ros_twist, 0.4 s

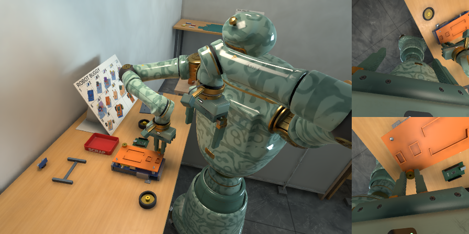R 332 -116 92, 0 0 -100, 50 -87 0, 20. L 333 103 350, 0 0 -100, 0 -100 0, 110. Base. Camera 682 445 728, -49 -66 -57, -84 54 9

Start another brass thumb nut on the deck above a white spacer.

right_twist: {linear: {x: 0.002, y: 0.004, z: -0.014}, angular: {x: 0.00, y: 0.00, z: 0.00}}
right_gripper: {position: 0.001}
left_twist: {linear: {x: 0.000, y: 0.000, z: 0.000}, angular: {x: 0.00, y: 0.00, z: 0.00}}
left_gripper: {position: 0.110}
cmd_vel: {linear: {x: 0.000, y: 0.000}, angular: {z: 0.000}}
